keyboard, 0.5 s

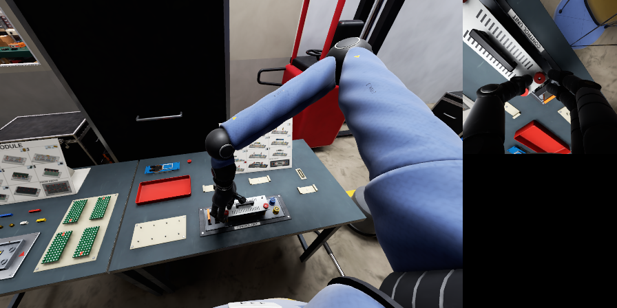R -25 668 360, 0 100 0, -56 0 -83, 26, tips 0 -25 176, 15 23 178, -15 23 178. Base. Head -12 43. Camera 777, 0 68 73, 100 0 0

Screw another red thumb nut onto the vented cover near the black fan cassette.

> a1 q52
